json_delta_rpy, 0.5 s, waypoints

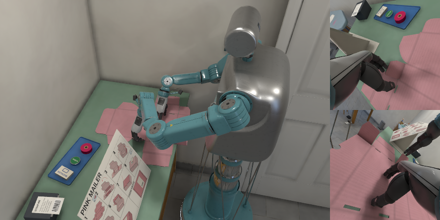R 421 -122 837, 1 1 -100, 8 100 1, 78, tips 16 -1 124, 21 92 126, 5 91 125. L 465 72 905, -11 -34 -93, -28 -89 36, 46, tips 15 -16 125, 21 -78 125, 4 -76 126. Base. Camera 39 1079 2085, 21 -70 -68, -95 -30 1

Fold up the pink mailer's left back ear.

{"right": {"position": {"x": -1.9, "y": -2.4, "z": -12.9}, "rotation": {"roll": -0.9, "pitch": 0.5, "yaw": 0.0}, "thumb": {"thumb_x": -1.1, "thumb_y": 1.5, "thumb_z": 0.2}, "index": {"index_x": 0.1, "index_y": 1.6, "index_z": -0.1}, "middle": {"middle_x": -0.3, "middle_y": 1.8, "middle_z": 0.4}}, "left": {"position": {"x": 10.5, "y": -64.5, "z": -0.4}, "rotation": {"roll": -0.9, "pitch": 0.3, "yaw": -0.6}, "grip": 0.44, "thumb": {"thumb_x": 0.1, "thumb_y": 0.0, "thumb_z": 0.0}, "index": {"index_x": 0.2, "index_y": 5.9, "index_z": -0.4}, "middle": {"middle_x": 0.0, "middle_y": -0.3, "middle_z": 0.2}}}
